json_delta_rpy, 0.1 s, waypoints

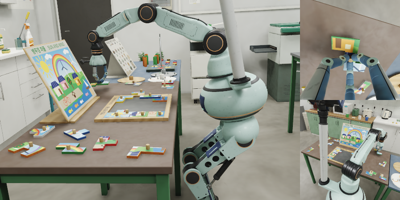R 617 -158 55, 1 0 -100, -29 -96 0, 7, tips 0 -10 146, 11 6 146, -10 5 146. Base. Camera 142 1630 402, 10 -96 -26, -99 -9 -6

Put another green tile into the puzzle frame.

{"arm": {"position": {"x": -12.2, "y": 16.0, "z": 15.6}, "rotation": {"roll": -0.2, "pitch": 0.3, "yaw": 8.3}, "grip": 0.00, "thumb": {"thumb_x": 0.0, "thumb_y": 10.1, "thumb_z": -5.5}, "index": {"index_x": -13.9, "index_y": -7.3, "index_z": -8.5}, "middle": {"middle_x": 14.8, "middle_y": -8.1, "middle_z": -8.6}}, "base": {"forward": 0.2, "left": 0.0, "turn_left": 0.0}}
